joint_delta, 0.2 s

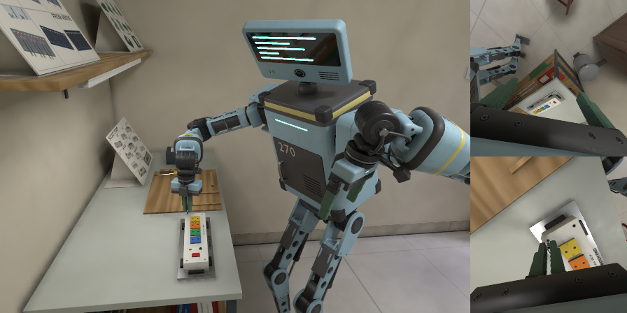R joints 82 44 -79 106 -111 87 -167, 455 -213 77, 1 0 -100, -73 69 0, 8. L joints 10 94 34 119 116 -99 -44, 341 401 363, 5 -25 -97, 98 18 0, 110. Torso joints 463. Base. Camera 881 819 715, -49 -79 -35, -85 52 2

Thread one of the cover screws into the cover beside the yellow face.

R495502497499495494498492 B500500500
